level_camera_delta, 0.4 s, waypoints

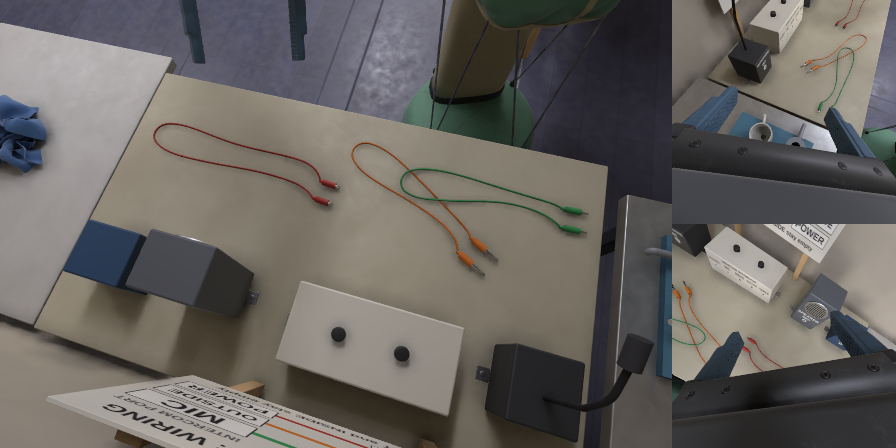R -125 346 335, -2 68 -74, -85 -40 -34, 110. L 545 432 110, -82 56 -12, -1 20 98, 110. Camera 1529, -7 95 32, 100 7 0

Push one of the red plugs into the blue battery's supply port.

R501522497502493497460 L500500500
